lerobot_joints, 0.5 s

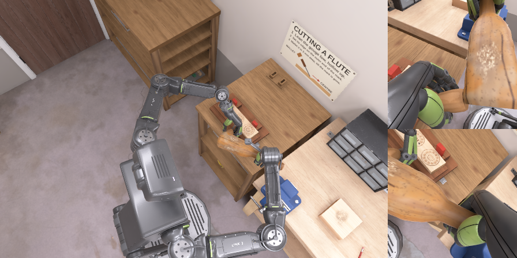R joints 86 17 -81 86 79 -82 38, 490 10 1027, -34 -11 -93, 80 50 -35, 0, tips 15 47 121, 22 49 125, 5 43 122, -13 47 122, -27 47 108. L joints 69 61 -77 94 118 -60 2, 441 195 982, -50 -44 -75, -80 57 20, 28, tips -8 -23 120, 22 -63 124, 5 -68 125, -12 -72 122, -27 -71 109. Torso joints 464. Base. Camera 95 -264 2278, 14 39 -91, 93 -38 -2
{"right_j1.pos": 86.4, "right_j2.pos": 17.5, "right_j3.pos": -80.7, "right_j4.pos": 85.7, "right_j5.pos": 79.5, "right_j6.pos": -81.7, "right_j7.pos": 38.2, "right_grip.pos": 0, "right_thumb_x.pos": 14.7, "right_thumb_y.pos": 46.5, "right_thumb_z.pos": 120.7, "right_index_x.pos": 21.7, "right_index_y.pos": 48.5, "right_index_z.pos": 125.0, "right_middle_x.pos": 4.8, "right_middle_y.pos": 42.7, "right_middle_z.pos": 121.5, "right_ring_x.pos": -12.8, "right_ring_y.pos": 46.6, "right_ring_z.pos": 121.7, "right_little_x.pos": -27.0, "right_little_y.pos": 46.5, "right_little_z.pos": 108.1, "left_j1.pos": 69.1, "left_j2.pos": 61.4, "left_j3.pos": -76.5, "left_j4.pos": 94.5, "left_j5.pos": 118.0, "left_j6.pos": -60.4, "left_j7.pos": 2.2, "left_grip.pos": 29, "left_thumb_x.pos": -7.8, "left_thumb_y.pos": -22.8, "left_thumb_z.pos": 120.5, "left_index_x.pos": 22.3, "left_index_y.pos": -63.4, "left_index_z.pos": 124.2, "left_middle_x.pos": 5.4, "left_middle_y.pos": -68.4, "left_middle_z.pos": 125.0, "left_ring_x.pos": -11.8, "left_ring_y.pos": -71.7, "left_ring_z.pos": 122.2, "left_little_x.pos": -27.2, "left_little_y.pos": -71.1, "left_little_z.pos": 108.9, "t1.pos": 464.2, "forward.pos": 0.0, "left.pos": 0.0, "turn_left.pos": 0.0}

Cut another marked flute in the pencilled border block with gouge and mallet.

{"right_j1.pos": 88.2, "right_j2.pos": 27.3, "right_j3.pos": -75.2, "right_j4.pos": 96.2, "right_j5.pos": 93.2, "right_j6.pos": -86.7, "right_j7.pos": 28.6, "right_grip.pos": 0, "right_thumb_x.pos": 22.8, "right_thumb_y.pos": 83.6, "right_thumb_z.pos": 96.1, "right_index_x.pos": 16.8, "right_index_y.pos": 15.0, "right_index_z.pos": 103.2, "right_middle_x.pos": 5.3, "right_middle_y.pos": 35.6, "right_middle_z.pos": 117.4, "right_ring_x.pos": -12.8, "right_ring_y.pos": 46.6, "right_ring_z.pos": 121.7, "right_little_x.pos": -26.7, "right_little_y.pos": 46.6, "right_little_z.pos": 108.1, "left_j1.pos": 69.2, "left_j2.pos": 61.4, "left_j3.pos": -76.4, "left_j4.pos": 94.7, "left_j5.pos": 118.4, "left_j6.pos": -60.6, "left_j7.pos": 2.4, "left_grip.pos": 14, "left_thumb_x.pos": 6.3, "left_thumb_y.pos": -57.2, "left_thumb_z.pos": 110.8, "left_index_x.pos": 20.2, "left_index_y.pos": -51.6, "left_index_z.pos": 119.9, "left_middle_x.pos": 5.2, "left_middle_y.pos": -58.1, "left_middle_z.pos": 121.3, "left_ring_x.pos": -11.0, "left_ring_y.pos": -64.3, "left_ring_z.pos": 120.3, "left_little_x.pos": -27.9, "left_little_y.pos": -66.7, "left_little_z.pos": 108.9, "t1.pos": 461.8, "forward.pos": 0.3, "left.pos": 0.3, "turn_left.pos": 0.0}
